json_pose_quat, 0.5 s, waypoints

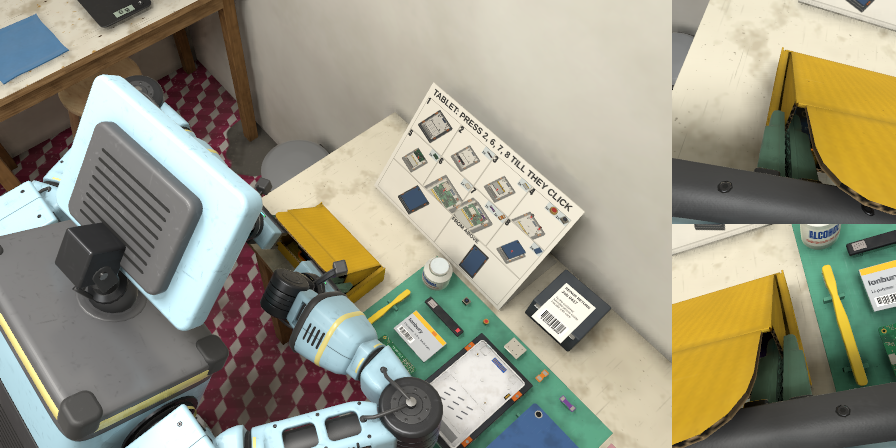R 495 -99 98, 67 0 -74, -3 -100 -2, 2. L 494 92 101, 68 -1 -74, 0 -100 1, 2. Base. Camera 146 -500 1261, 32 39 -86, 77 -64 0
{"right": {"position": [0.495, -0.099, 0.098], "rotation": [0.005, -0.933, 0.020, -0.358], "gripper": 0.002}, "left": {"position": [0.494, 0.092, 0.101], "rotation": [0.006, 0.932, 0.000, 0.363], "gripper": 0.002}, "base": [0.000, 0.000, 0.000]}

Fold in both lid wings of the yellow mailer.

{"right": {"position": [0.495, -0.096, 0.097], "rotation": [0.001, -0.934, 0.014, -0.357], "gripper": 0.000}, "left": {"position": [0.491, 0.088, 0.102], "rotation": [0.013, 0.932, -0.009, 0.362], "gripper": 0.016}}
